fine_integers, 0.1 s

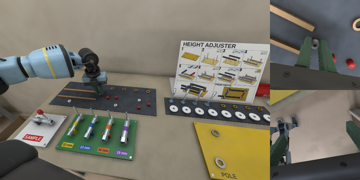R 323 -500 1098, 0 0 -100, 0 -100 0, 110. L 561 351 830, 0 -1 -100, 43 -90 1, 14. Base. Head 18 43. Camera 216 26 1245, 70 23 -68, 31 -95 0
32289,-50018,109755,31413,-33,16,11000,56121,35109,82989,30528,6970,1,1435,0,0,0,3185,7449

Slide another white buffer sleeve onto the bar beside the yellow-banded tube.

32232,-50029,109770,31409,-29,19,11000,52921,34915,85820,30708,6383,-23,7,-12,12,-1,3156,7445
